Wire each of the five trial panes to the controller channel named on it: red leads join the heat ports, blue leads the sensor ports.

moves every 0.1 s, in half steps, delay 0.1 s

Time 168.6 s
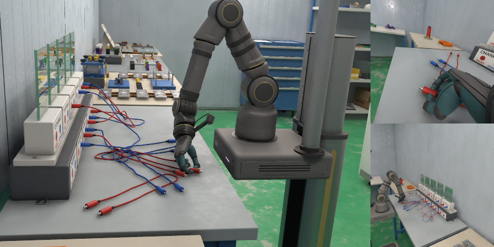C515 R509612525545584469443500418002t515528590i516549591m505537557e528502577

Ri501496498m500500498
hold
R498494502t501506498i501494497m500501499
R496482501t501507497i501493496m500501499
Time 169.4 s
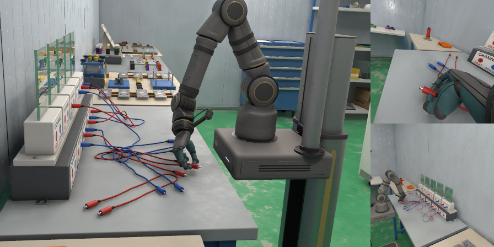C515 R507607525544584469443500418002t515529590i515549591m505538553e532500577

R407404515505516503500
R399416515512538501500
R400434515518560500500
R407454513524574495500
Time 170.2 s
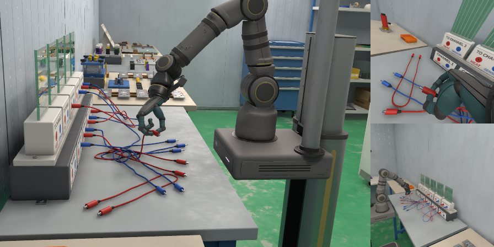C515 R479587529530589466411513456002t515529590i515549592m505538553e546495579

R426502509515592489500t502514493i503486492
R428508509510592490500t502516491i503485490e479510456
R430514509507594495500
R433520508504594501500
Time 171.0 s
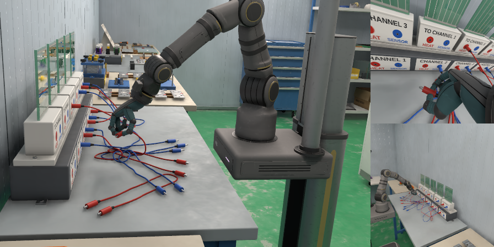C515 R456590531497591459418522554001t515529590i516548591m505538553e541500563

R442538502509590523500
R444540502513588525500
R447540499515582524500
R451540498516574520500
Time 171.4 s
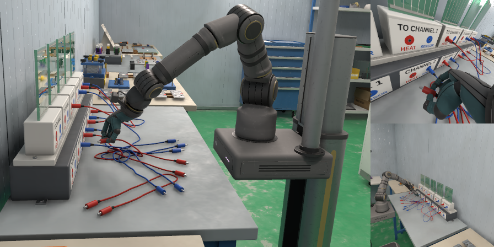C515 R445596532470591471453512587001t515529590i516548591m505538553e538511544

R458536497513562515500
R466530497508550508500
R476522499505534505500
R486512499503520503500
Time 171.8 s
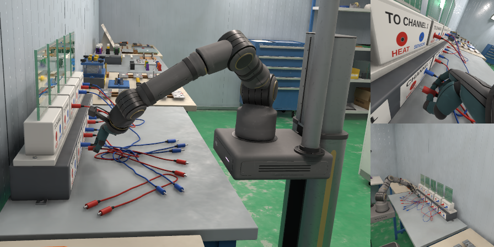C515 R437602532454589494488501599001t515529590i516548591m505538553e531528533

R491506502502510502500t503514492i502487492m500500499
R496502501t502510495i501491495
Rt502507497i501493497
hold
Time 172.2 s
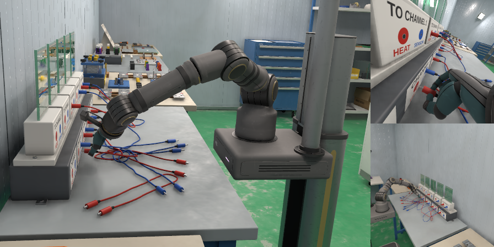C515 R435604532453588499497499600001t515529590i516548591m505538552e528533532

hold
R500500502499494494500
R497500503501488488500
R495500503
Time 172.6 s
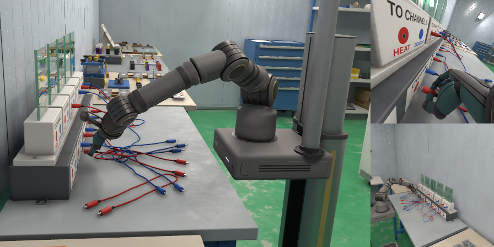C515 R435604532453588499497499600001t516529590i516549592m505538552e528533532

R491498502
R488498499
R488500499
R489500502
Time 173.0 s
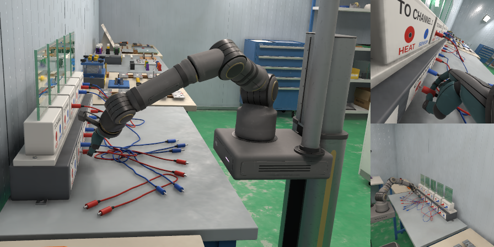C515 R434604532457590497492499600001t516529590i516549592m505538552e526533533

R492500500
Rt501508496i501491495
Rt501510495i501490494
Rt502511495i502488493
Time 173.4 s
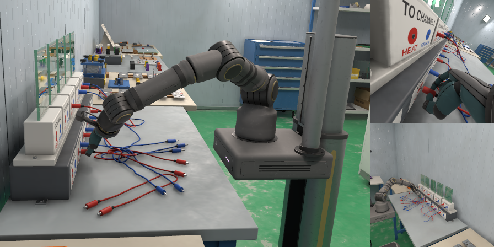C515 R433604532457590497492499600001t515529590i516549592m505538552e526533533

Rt502513493i503487492
Rt502514492i503486491
Rt502516491i503485490
R493500503488500497500t503517490i504483489
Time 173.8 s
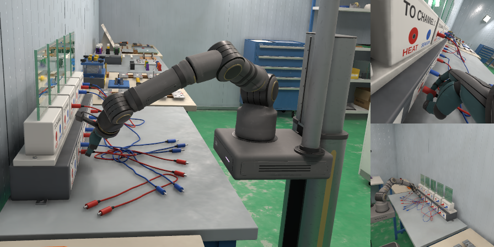C515 R433604531457590497492499600001t515529590i515548592m505538552e525533533

R487500501469500493500t503518490i504483488
R484498501449500489500
R485498503437500488500i504483488
R487496501457498493500
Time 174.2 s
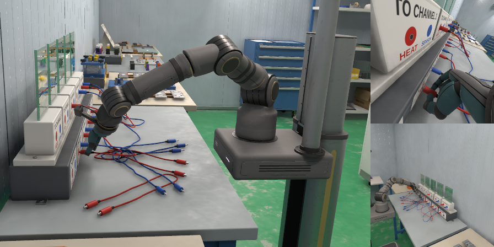C515 R432604531461590482492517598001t514530589i515548591m505538552e524530536

R488498499498498502500
R490498498538498506500
R491500496561500509500
R490498498
